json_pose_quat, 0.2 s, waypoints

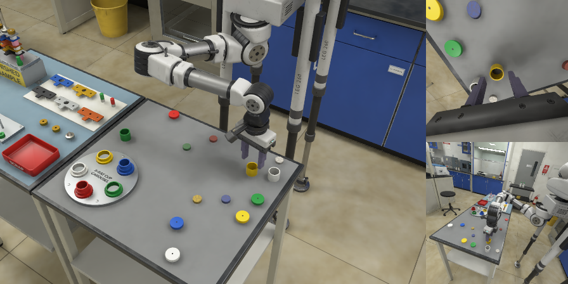R 571 202 56, 0 0 -100, -18 -98 0, 48. Base. Camera 1393 579 972, -62 -39 -69, -53 85 0
{"arm": {"position": [0.571, 0.202, 0.056], "rotation": [0.002, -0.996, 0.093, -0.002], "gripper": 0.048}, "base": [0.000, 0.000, 0.000]}

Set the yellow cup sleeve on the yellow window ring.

{"arm": {"position": [0.571, 0.203, 0.044], "rotation": [0.003, -0.996, 0.093, -0.002]}}
